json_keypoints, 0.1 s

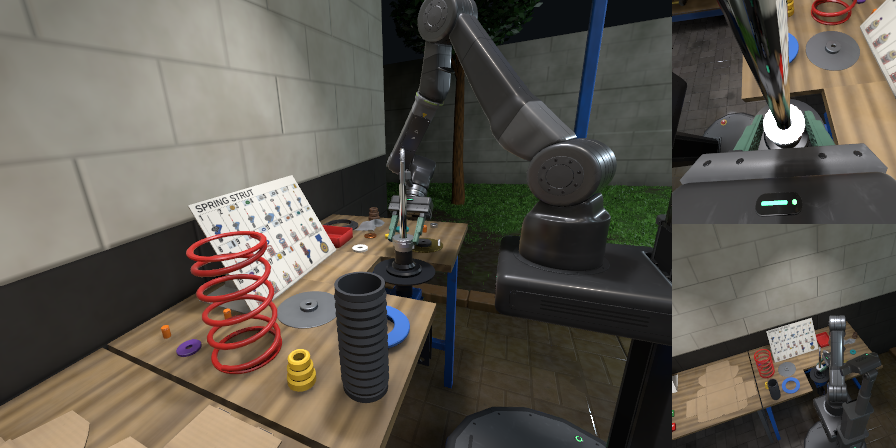R 403 -32 113, 3 71 -71, 100 -4 0, 58. Base. Camera 165 750 418, 47 -83 -30, -88 -47 -8
{"arm": {"points": [400.1, -117.0, 198.4, 364.3, -30.8, 113.4, 442.2, -33.7, 113.4]}, "base": [0.0, 0.0, 0.000]}

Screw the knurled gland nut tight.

{"arm": {"points": [372.0, -110.4, 198.8, 371.5, -19.1, 114.0, 433.9, -43.4, 113.9]}, "base": [0.0, 0.1, 0.000]}
